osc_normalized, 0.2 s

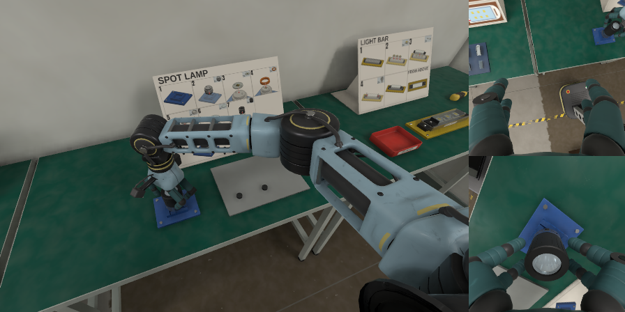R 515 -11 58, 0 0 -100, 82 57 0, 56, tips 19 -36 119, 19 36 119, -19 36 119, -19 -36 119. L 301 393 321, 40 -12 -91, -23 -97 3, 112, tips 19 66 131, 19 -66 131, -19 -66 131, -19 66 131. Base. Head -23 46. Camera 127 -30 582, 64 -27 -72, -39 -92 0

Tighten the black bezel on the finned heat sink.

[-0.001, 0.004, -0.005, 0.000, 0.000, 0.000, -0.02, 0.000, 0.000, 0.000, 0.000, 0.000, 0.000, 0.000, 0.000, 0.000, 0.000, 0.000, 0.000, 0.000, 0.000, 0.000, 0.000, 0.000, 0.000, -1.00, 0.000, 0.000, 0.000, 0.000, 0.000, 0.000, 0.000, 0.000, 0.000, 0.000, 0.000, 0.000, 0.000, 0.000, 0.000, 0.000, 0.000]
